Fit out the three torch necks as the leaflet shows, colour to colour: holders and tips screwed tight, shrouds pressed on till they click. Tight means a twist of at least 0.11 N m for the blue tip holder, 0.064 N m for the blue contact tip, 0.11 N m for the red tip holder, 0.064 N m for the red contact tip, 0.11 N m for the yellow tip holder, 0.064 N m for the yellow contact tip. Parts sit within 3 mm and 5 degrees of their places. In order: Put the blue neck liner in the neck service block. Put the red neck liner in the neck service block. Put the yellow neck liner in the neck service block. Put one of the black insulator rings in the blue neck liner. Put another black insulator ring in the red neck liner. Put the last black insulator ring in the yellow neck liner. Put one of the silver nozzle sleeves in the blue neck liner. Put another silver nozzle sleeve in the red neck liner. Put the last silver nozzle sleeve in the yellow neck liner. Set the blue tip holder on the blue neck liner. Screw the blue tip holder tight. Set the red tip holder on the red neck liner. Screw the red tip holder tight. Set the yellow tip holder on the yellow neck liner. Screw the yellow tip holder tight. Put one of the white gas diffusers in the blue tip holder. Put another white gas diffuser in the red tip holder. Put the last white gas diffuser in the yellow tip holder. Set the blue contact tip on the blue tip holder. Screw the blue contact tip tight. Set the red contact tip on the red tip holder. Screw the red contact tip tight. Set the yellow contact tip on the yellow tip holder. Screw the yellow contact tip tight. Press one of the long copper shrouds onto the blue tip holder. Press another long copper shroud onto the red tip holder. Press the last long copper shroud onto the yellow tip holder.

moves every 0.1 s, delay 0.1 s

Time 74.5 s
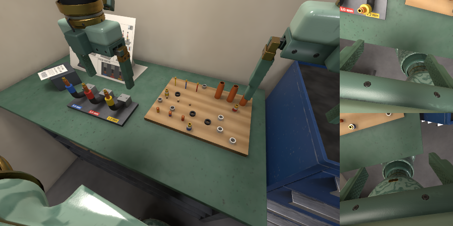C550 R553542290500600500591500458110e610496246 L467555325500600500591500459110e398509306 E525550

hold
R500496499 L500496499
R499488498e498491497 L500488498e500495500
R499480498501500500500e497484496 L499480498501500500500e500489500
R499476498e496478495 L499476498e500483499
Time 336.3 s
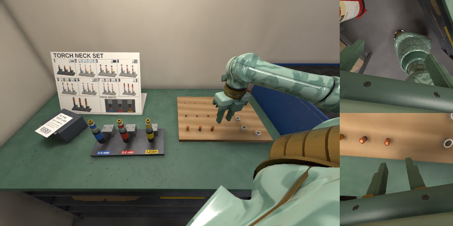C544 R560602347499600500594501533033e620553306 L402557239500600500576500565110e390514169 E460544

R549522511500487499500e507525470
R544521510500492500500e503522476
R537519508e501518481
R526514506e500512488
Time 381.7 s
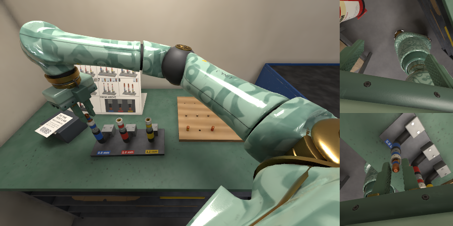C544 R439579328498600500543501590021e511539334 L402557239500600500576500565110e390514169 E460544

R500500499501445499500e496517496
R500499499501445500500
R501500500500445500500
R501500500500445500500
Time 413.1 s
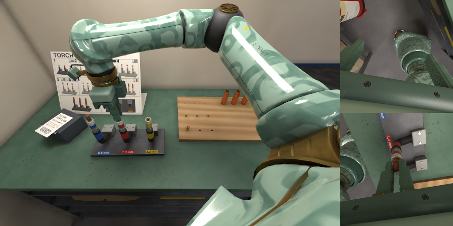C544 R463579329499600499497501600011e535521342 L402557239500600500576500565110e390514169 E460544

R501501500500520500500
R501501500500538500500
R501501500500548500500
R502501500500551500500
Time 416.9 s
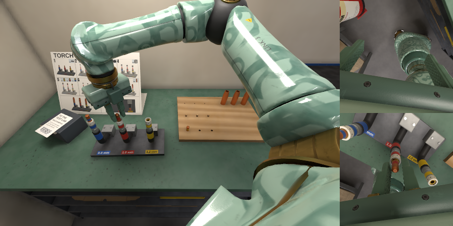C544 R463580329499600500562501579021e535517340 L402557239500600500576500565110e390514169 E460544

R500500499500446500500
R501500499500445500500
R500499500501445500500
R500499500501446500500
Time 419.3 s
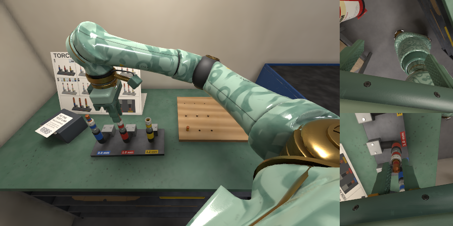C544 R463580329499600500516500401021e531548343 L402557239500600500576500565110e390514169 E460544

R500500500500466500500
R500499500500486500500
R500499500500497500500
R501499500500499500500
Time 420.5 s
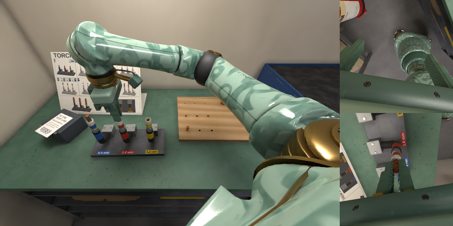C544 R463580329499600500498499400011e532544343 L402557239500600500576500565110e390514169 E460544

R501500500499555500500
R501500500500555500500
R501500500500555500500
R501500500500555500500
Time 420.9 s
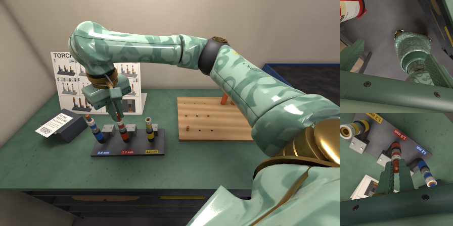C544 R463580329498600499434498425011e534536344 L402557239500600500576500565110e390514169 E460544

R501500500500555499500
R501500500500555500500
R502500500500554500500
R502500500499552500500
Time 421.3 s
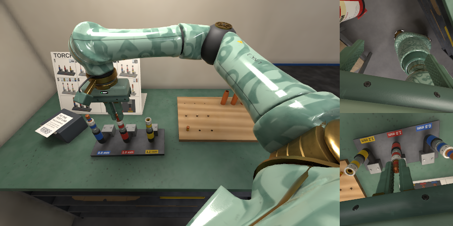C544 R462580329498600500400498505011e535528343 L402557239500600500576500565110e390514169 E460544

R502500500499540500500
R502500500500527500500
R502500500500520499500
R502500500500518499500
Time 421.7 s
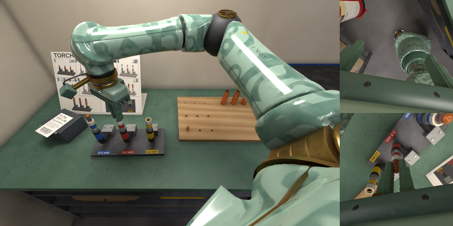C544 R462580329498600500420498560011e535523342 L402557239500600500576500565110e390514169 E460544

R502500500500517500500
R502500500500520500500
R503500500500532499500
R503500500500546499500
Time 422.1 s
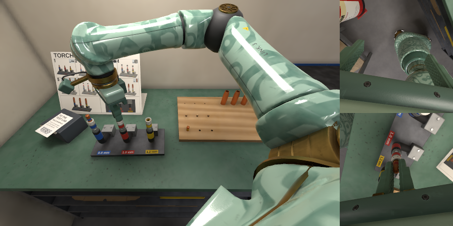C544 R462580329498600499439499580011e535521342 L402557239500600500576500565110e390514169 E460544

R503500500500553500500
R503500500500555500500
R503500500499554499500
R503500500499552499500
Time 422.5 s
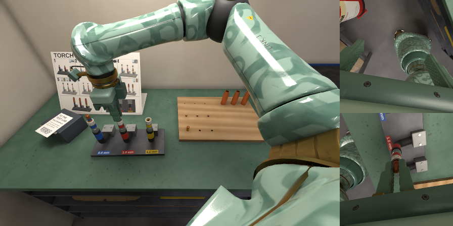C544 R462580329498600500507500600011e535514339 L402557239500600500576500565110e390514169 E460544

R503500500500540499500
R503500500500527499500
R503500499500519499500
R503499499500518499500
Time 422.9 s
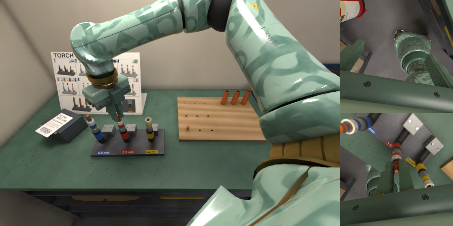C544 R462580329498600500562502579011e534508337 L402557239500600500576500565110e390514169 E460544

R503499499500518499500
R503500499500520499500
R503500499500532499500e499495497
R503500499499545499500e500500500
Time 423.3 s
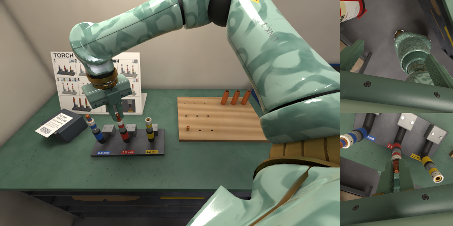C544 R462580329498600500581502558011e533506335 L402557239500600500576500565110e390514169 E460544

R503500499499552499500e500502501
R503500499499555499500
R503500499500555499500
R503500499500551499500
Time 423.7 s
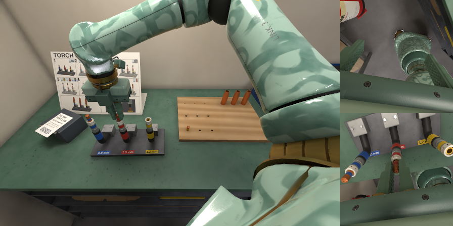C544 R462580329498600499600502491011e533504334 L402557239500600500576500565110e390514169 E460544

R503499499500532499500
R503499499500512499500
hold
hold
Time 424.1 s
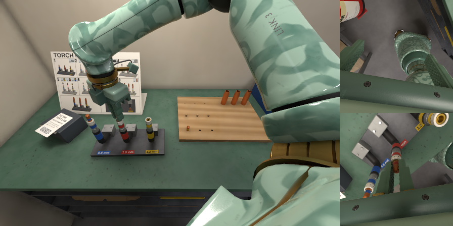C544 R463580329498600500583501445011e532499331 L402557239500600500576500565110e390514169 E460544

R501499499500500500500
hold
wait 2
R501499500500500500500
hold
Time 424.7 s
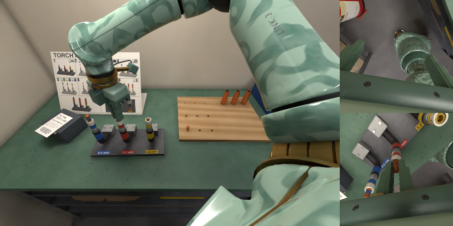C544 R462580329498600500583501444011e531499331 L402557239500600500576500565110e390514169 E460544

hold
hold
R501499499500495500510
R501500499500476500500e504513509
R502500499500457500500e507524516
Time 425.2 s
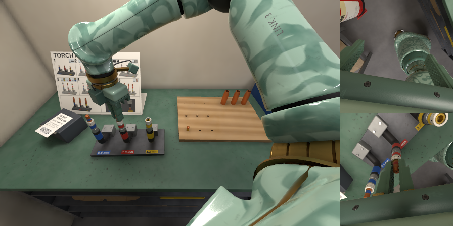C544 R462580329498600500583501444011e531500331 L402557239500600500576500565110e390514169 E460544

R502500500500448500500
R501499500500446500500
R500500499500446500500
R500500500501446500500
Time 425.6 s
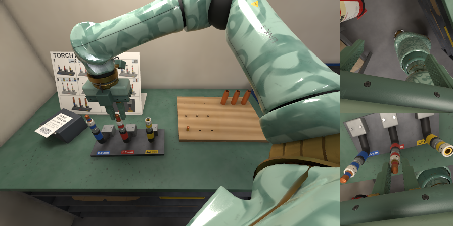C544 R463580329499600499599502511021e534509337 L402557239500600500576500565110e390514169 E460544

R500500500500446500500
R500499500500445500500
R500500499500446500500
R500500499501446500500
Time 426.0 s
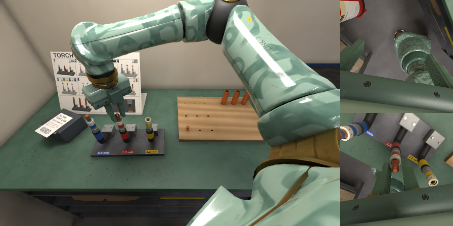C544 R463580329499600499562501578021e535517340 L402557239500600500576500565110e390514169 E460544

R500500499501446500500
R500499500500446500500
R500500500500446500500
R500500500500446500500
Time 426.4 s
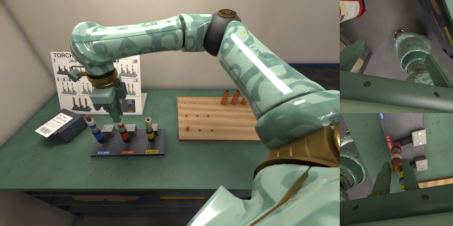C544 R463580329498600499488500599021e535524342 L402557239500600500576500565110e390514169 E460544

R501500499500446500500
R501499500501446500500
R500500500501446500500
R500500500500446500500
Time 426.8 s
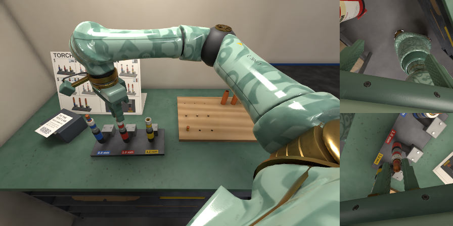C544 R463580329498600499428500569021e535531343 L402557239500600500576500565110e390514169 E460544

R500500499500446500500
R500500499500446500500
R500500499501446500500
R500499499501446500500
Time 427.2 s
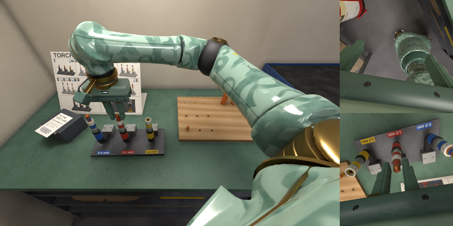C544 R463580329499600499400499498021e534538344 L402557239500600500576500565110e390514169 E460544

R500499499500446500500
R500500500500445500500
R500500500501446500500
R501500500501446500500e497510498
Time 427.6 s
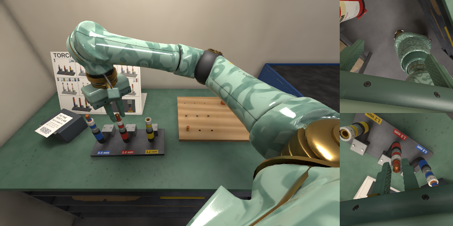C544 R463580329499600499439498421021e532545343 L402557239500600500576500565110e390514169 E460544

R501499499500446500500e499505499
R501500499500446500500e500501500
R500500500500446500500e499501500
R500499500500450500500
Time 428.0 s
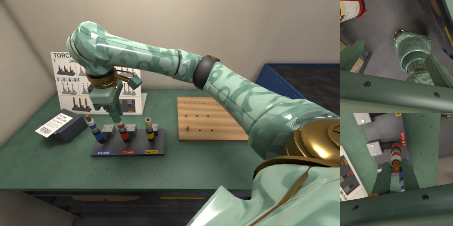C544 R463580329499600499513499401021e531548343 L402557239500600500576500565110e390514169 E460544

R500499499500466500500
R500500499500487500479
R501500500500517500500
R501500500500541500500
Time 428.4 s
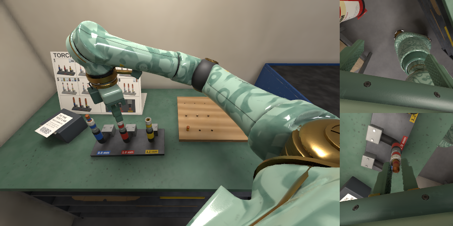C544 R463580329499600499558500419011e531550342 L402557239500600500576500565110e390514169 E460544

R501500500500553500500
R501500500500556500500
R501500500500556500500
R501500500500555500500
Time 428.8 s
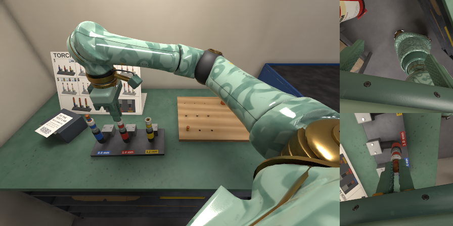C544 R463580329498600499495499400011e532543343 L402557239500600500576500565110e390514169 E460544

R501500500500555500500
R501500500500555500500
R502500500500555500500
R502500500499554500500
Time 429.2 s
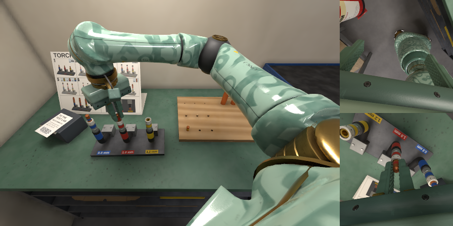C544 R462580329498600499425498434011e534535344 L402557239500600500576500565110e390514169 E460544

R502500500499555500500
R502500500500555499500
R502500500500554499500
R502500500499555500500
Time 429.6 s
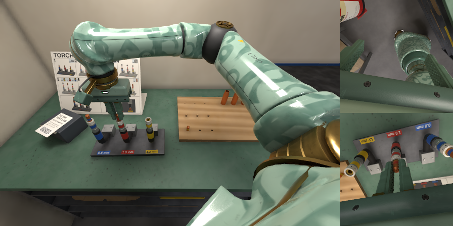C544 R463580329498600499400498507011e535528343 L402557239500600500576500565110e390514169 E460544

R502500500500555500500
R502500500500554499500
R502500500500554499500
R502500500500554500500
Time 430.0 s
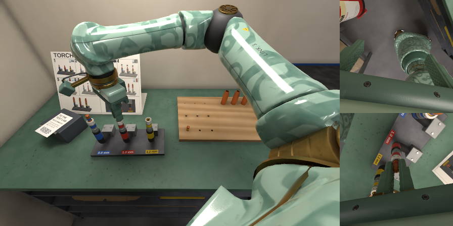C544 R462580329498600500435499576011e535520341 L402557239500600500576500565110e390514169 E460544

R502500500500554500500
R502500500499555499500
R502500500499554499500
R502500500500555499500
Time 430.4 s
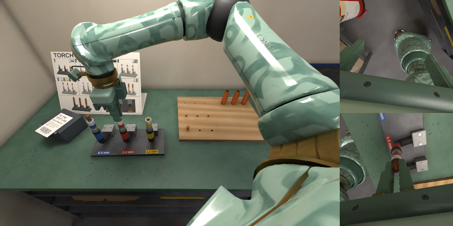C544 R462580329498600500498500600011e535513339 L402557239500600500576500565110e390514169 E460544

R503500500500554499500
R503500500500554499500e497485492
R503500500500554499500e498491495
R503500500500554499500e500496498
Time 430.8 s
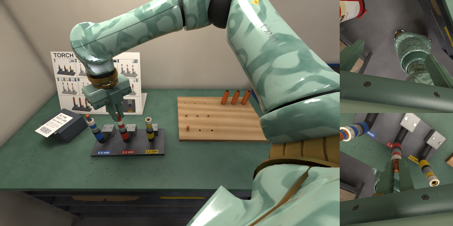C544 R462580329498600500576502564011e534506336 L402557239500600500576500565110e390514169 E460544

R503500500500554499500e500498499
R503500500500555499500e499497498
R503500500500555499500e499495497
R503500500500551499500
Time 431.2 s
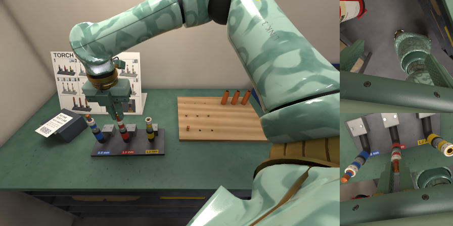C544 R463580329498600500600502491011e533505335 L402557239500600500576500565110e390514169 E460544

R503500500500532500500
R503500500500513500500
hold
hold
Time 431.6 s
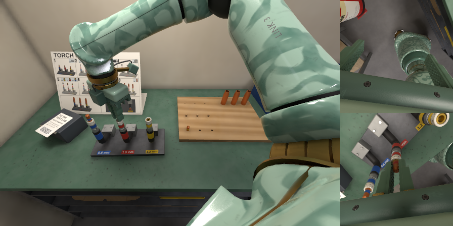C544 R462580329498600500583501445011e532502333 L402557239500600500576500565110e390514169 E460544

R501499500500500500500
hold
hold
hold
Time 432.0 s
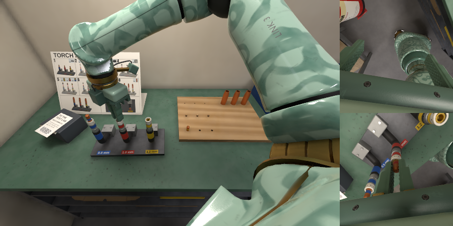C544 R462580329498600500583501444011e532502333 L402557239500600500576500565110e390514169 E460544

R501499500500500500500
hold
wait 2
R501500500500495500510
R502500500500475499500
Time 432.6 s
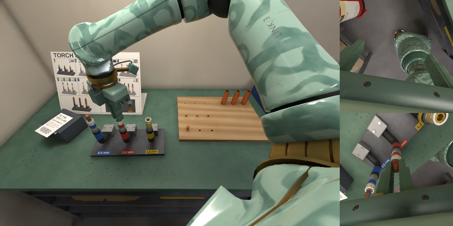C544 R462580329498600500582501443011e532502333 L402557239500600500576500565110e390514169 E460544

R502500499500456500500
R501500499500447500500
R501500500500445500500
R500499500500446500500
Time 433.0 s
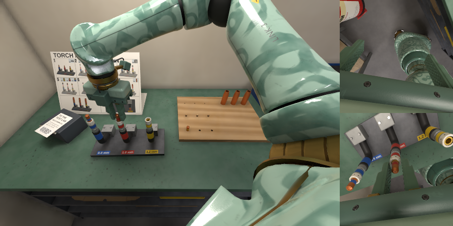C544 R463580329499600499600501492021e533507336 L402557239500600500576500565110e390514169 E460544

R500499500500445500500
R500500499500446500500
R500500499500445500500
R500500500500446500500
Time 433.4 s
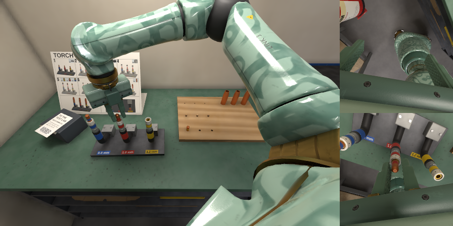C544 R463580329499600499576501565021e535515340 L402557239500600500576500565110e390514169 E460544

R500500500500446500500
R500500500501446501500
R500500499501446501500
R501499499500446500500
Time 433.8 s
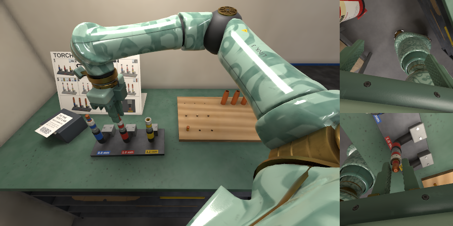C544 R463580329498600499507501600021e535523342 L402557239500600500576500565110e390514169 E460544

R501499500500446499500
R500500500501445500500
R500500499501445500500
R500500500500446500500
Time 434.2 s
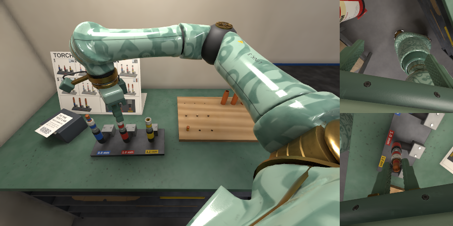C544 R463580329499600499442500582021e535530343 L402557239500600500576500565110e390514169 E460544

R500500500500446500500
R500500500500446500500
R500499499501446500500
R500499499501446500500
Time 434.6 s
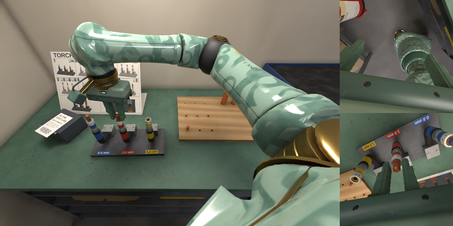C544 R463580329499600499400499507021e534537344 L402557239500600500576500565110e390514169 E460544

R500500499500446500500
R500500499500445500500e495521498
R500500500500445500500
R500500500501446500500
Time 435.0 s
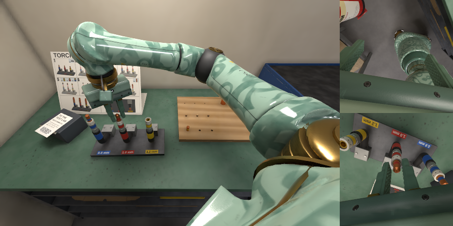C544 R463580329499600499425498434021e532545343 L402557239500600500576500565110e390514169 E460544

R501500500501446500500e499506499
R501500499500446500500e500501500
R500499500500446500500e500499500
R500499499500446500500e500499500
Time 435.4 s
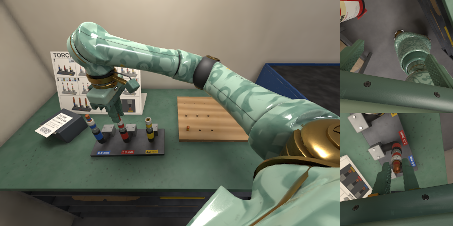C544 R463580329499600499484499401021e531548342 L402557239500600500576500565110e390514169 E460544

R500499500501449500500
R501499500500466500500
R500500499500488500479
R500500499500517500500
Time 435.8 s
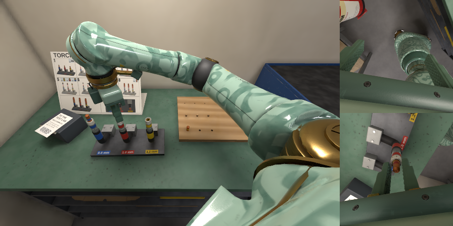C544 R463580329499600499558500418021e531550342 L402557239500600500576500565110e390514169 E460544

R501500499500541500500
R501500500500553500500
R501500500500556500500
R501500500499556500500
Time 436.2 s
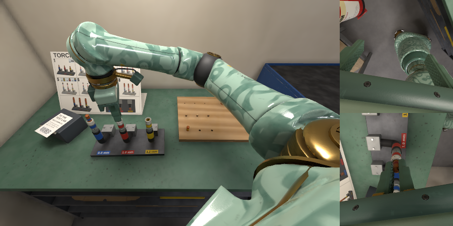C544 R463580329499600500517500401011e532545343 L402557239500600500576500565110e390514169 E460544

R501500500499555500500e504485501
R501500500500555500500
R501500500500555500500
R501500500500554500500
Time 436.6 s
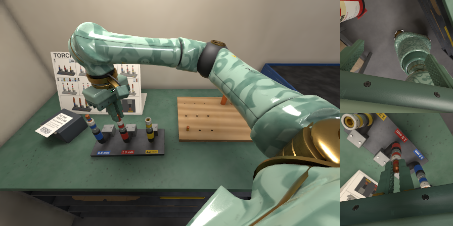C544 R463580329498600499440498420011e534538344 L402557239500600500576500565110e390514169 E460544

R501500500500555500500
R501500500500555500500
R502500500499555500500
R502500500499554500500
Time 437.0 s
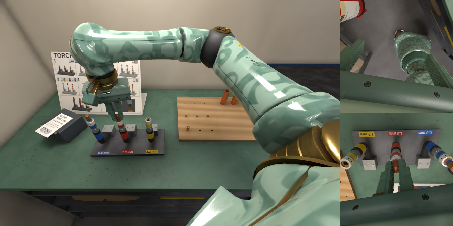C544 R462580329498600499401498487011e535531343 L402557239500600500576500565110e390514169 E460544

R502500500500554499500
R502500500500554499500
R502500500500554500500
R502500500500555500500
